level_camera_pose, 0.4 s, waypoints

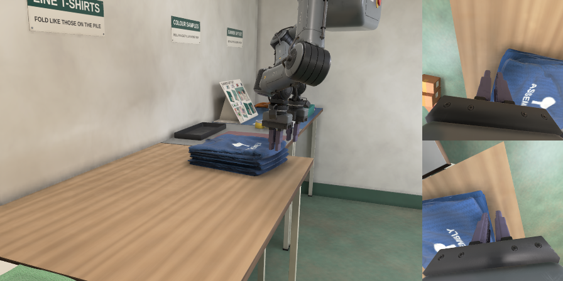R 324 314 1495, -5 100 2, 85 5 -52, 16. L 230 313 1341, -4 100 3, -85 -5 52, 13. Base. Camera 423, 0 21 98, 100 0 0
R581578624495600502585505448016 L558578585496600503415495552013 B500500500

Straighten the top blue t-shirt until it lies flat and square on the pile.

R577575628498600501585502448020 L552575587497600502415497552016
